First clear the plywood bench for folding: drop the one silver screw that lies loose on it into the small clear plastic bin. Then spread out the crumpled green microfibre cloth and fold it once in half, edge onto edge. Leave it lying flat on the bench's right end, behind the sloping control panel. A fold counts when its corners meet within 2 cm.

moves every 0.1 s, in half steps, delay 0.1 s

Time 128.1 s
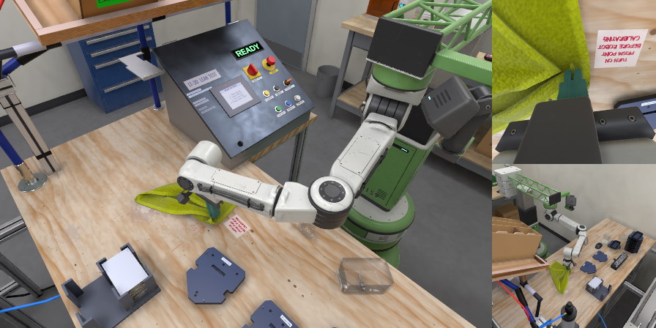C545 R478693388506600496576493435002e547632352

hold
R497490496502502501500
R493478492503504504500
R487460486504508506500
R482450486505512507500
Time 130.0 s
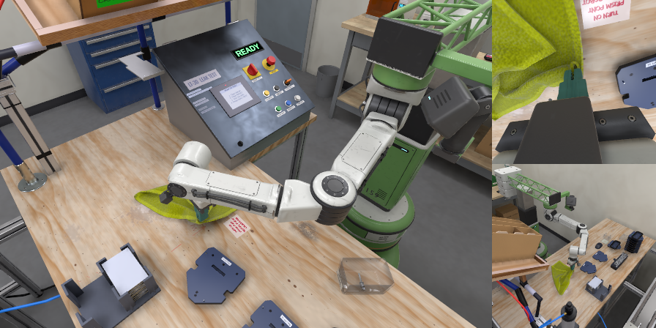C545 R469685378500600500561500421002e547628351

R481528477499514502500
R487520486499510502500
hold
hold
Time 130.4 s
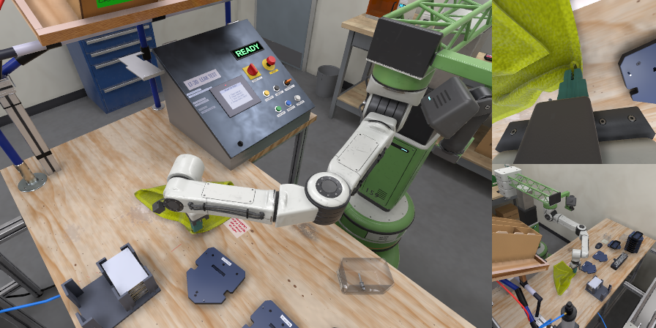C545 R465690374500600500553500415002e545631353

R500500500
hold
R500500500500500500527
R502498501
hold
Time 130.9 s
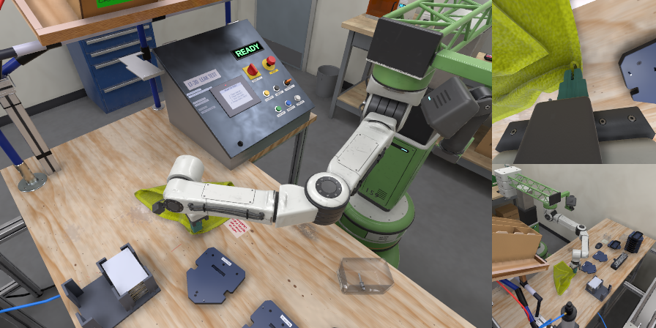C545 R465690373500600500554500416002e545631353

hold
hold
hold
hold
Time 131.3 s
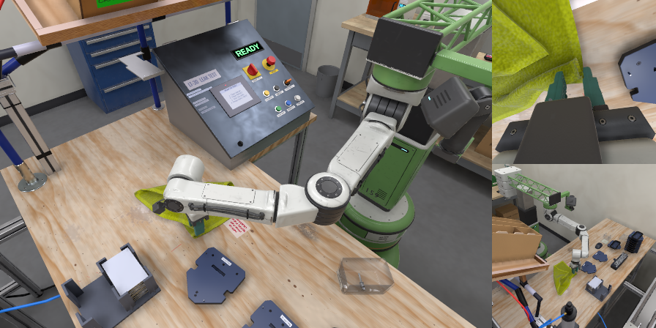C545 R465690373500600500553500416029e545631353

hold
R500498500
R500488500
R499472502
R496448503
R489424503500498500500
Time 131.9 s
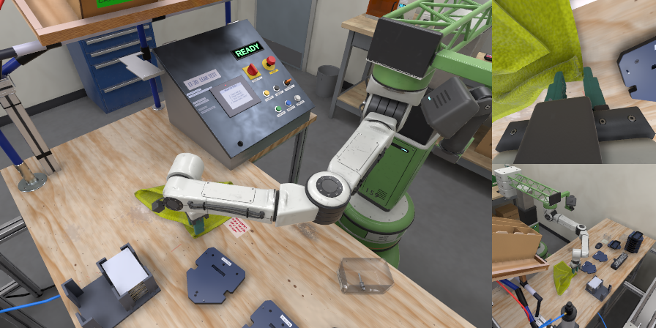C545 R465686374500600500553500415029e545628353

R474406507500488500500e472446519
R460398513500476500500e458436534
R446398517500470500500e450434549
R442402517500468500500
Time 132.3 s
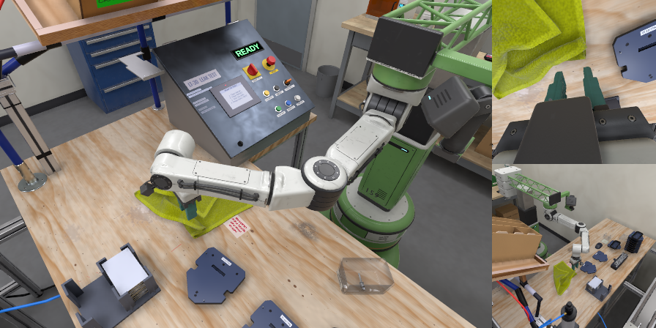C545 R460669375500600500561500420029e540619357

R443412518500470500500
R453428516500474500500
R468448510500482500500
R479468505500490500500
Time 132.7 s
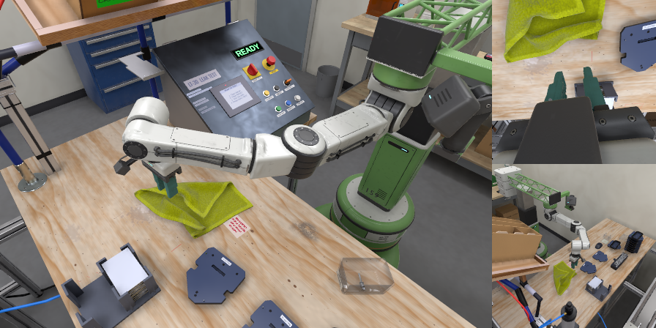C545 R448651379500600500576500435029e529608370

R490486502
hold
hold
hold
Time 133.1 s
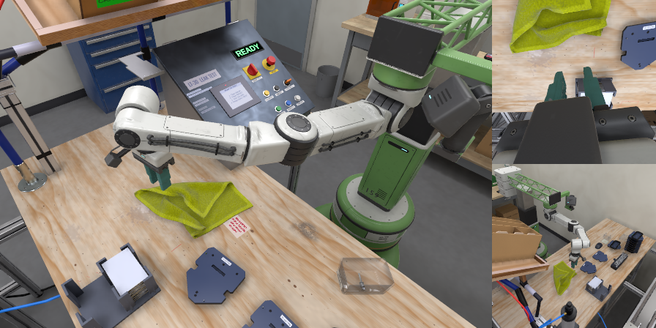C545 R446647379500600501579500439029e526605375

R503504499500492500511
R508510497500482500500
R515520497500466500500
R522530496500452500500
